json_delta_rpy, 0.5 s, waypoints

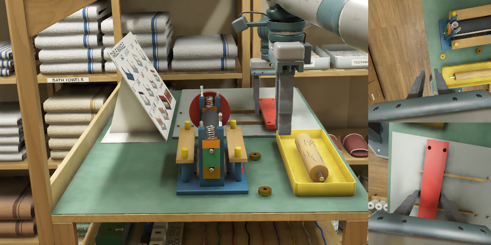R 537 -394 32, 0 0 -100, 100 5 0, 74. L 553 233 188, 1 0 -100, 6 -100 0, 31. Base. Camera 639 1187 504, 11 -95 -31, -99 -10 -4

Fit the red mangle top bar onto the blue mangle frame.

{"right": {"position": {"x": -0.1, "y": -0.4, "z": -1.0}, "rotation": {"roll": -0.2, "pitch": 0.0, "yaw": 0.0}, "grip": 0.32}, "left": {"position": {"x": -0.1, "y": 0.2, "z": -0.1}, "grip": 0.23}, "base": {"forward": 0.0, "left": 0.1, "turn_left": 0.0}}
